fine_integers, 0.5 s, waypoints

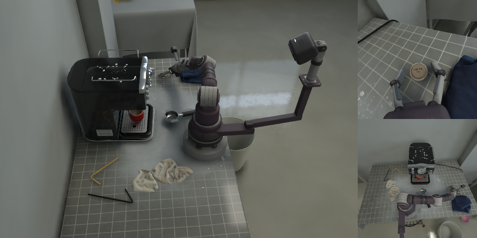R 451 132 24, 59 49 -64, 64 -77 0, 62. Camera -843 165 1001, 70 -5 -71, -8 -100 0
45103,13164,2359,-24554,-8914,-11419,6238

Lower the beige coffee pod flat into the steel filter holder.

45121,13155,2340,-24569,-8903,-11434,3001
